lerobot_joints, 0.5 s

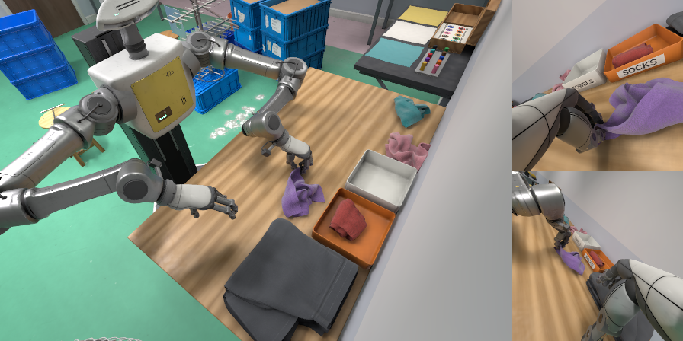R joints 54 88 -52 137 70 -43 37, 557 -240 957, 10 15 -98, 79 59 17, 96, tips 10 -3 135, 25 107 136, 6 110 135, -12 108 132. L joints 66 41 -72 117 39 -105 112, 636 111 833, 3 1 -100, -88 -48 -3, 0, tips 18 -46 132, 25 -63 135, 6 -61 134, -11 -58 132. Torso joints 604. Base. Camera 917 -448 1601, -41 47 -78, 80 59 -7
{"right_j1.pos": 54.4, "right_j2.pos": 88.2, "right_j3.pos": -51.8, "right_j4.pos": 136.7, "right_j5.pos": 69.9, "right_j6.pos": -43.1, "right_j7.pos": 37.2, "right_grip.pos": 92, "right_thumb_x.pos": 9.7, "right_thumb_y.pos": -3.1, "right_thumb_z.pos": 134.7, "right_index_x.pos": 24.6, "right_index_y.pos": 107.1, "right_index_z.pos": 136.5, "right_middle_x.pos": 6.3, "right_middle_y.pos": 110.3, "right_middle_z.pos": 135.2, "right_ring_x.pos": -11.5, "right_ring_y.pos": 108.5, "right_ring_z.pos": 131.7, "left_j1.pos": 66.4, "left_j2.pos": 41.1, "left_j3.pos": -72.1, "left_j4.pos": 116.8, "left_j5.pos": 38.7, "left_j6.pos": -105.0, "left_j7.pos": 111.6, "left_grip.pos": 0, "left_thumb_x.pos": 18.0, "left_thumb_y.pos": -46.3, "left_thumb_z.pos": 132.0, "left_index_x.pos": 25.1, "left_index_y.pos": -62.9, "left_index_z.pos": 135.1, "left_middle_x.pos": 6.4, "left_middle_y.pos": -61.1, "left_middle_z.pos": 133.6, "left_ring_x.pos": -11.4, "left_ring_y.pos": -58.1, "left_ring_z.pos": 131.6, "t1.pos": 603.8, "forward.pos": 0.0, "left.pos": 0.0, "turn_left.pos": 0.0}

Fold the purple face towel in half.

{"right_j1.pos": 54.4, "right_j2.pos": 86.3, "right_j3.pos": -51.3, "right_j4.pos": 133.0, "right_j5.pos": 78.5, "right_j6.pos": -41.1, "right_j7.pos": 40.4, "right_grip.pos": 81, "right_thumb_x.pos": 11.0, "right_thumb_y.pos": 1.3, "right_thumb_z.pos": 134.1, "right_index_x.pos": 25.3, "right_index_y.pos": 101.9, "right_index_z.pos": 135.4, "right_middle_x.pos": 6.2, "right_middle_y.pos": 100.3, "right_middle_z.pos": 135.1, "right_ring_x.pos": -11.5, "right_ring_y.pos": 100.9, "right_ring_z.pos": 131.7, "left_j1.pos": 72.8, "left_j2.pos": 43.9, "left_j3.pos": -72.7, "left_j4.pos": 120.1, "left_j5.pos": 43.4, "left_j6.pos": -104.3, "left_j7.pos": 109.9, "left_grip.pos": 0, "left_thumb_x.pos": 18.0, "left_thumb_y.pos": -56.4, "left_thumb_z.pos": 128.2, "left_index_x.pos": 22.9, "left_index_y.pos": -52.1, "left_index_z.pos": 132.3, "left_middle_x.pos": 6.4, "left_middle_y.pos": -57.8, "left_middle_z.pos": 133.2, "left_ring_x.pos": -11.4, "left_ring_y.pos": -57.0, "left_ring_z.pos": 131.6, "t1.pos": 603.4, "forward.pos": 0.1, "left.pos": 0.1, "turn_left.pos": 0.0}
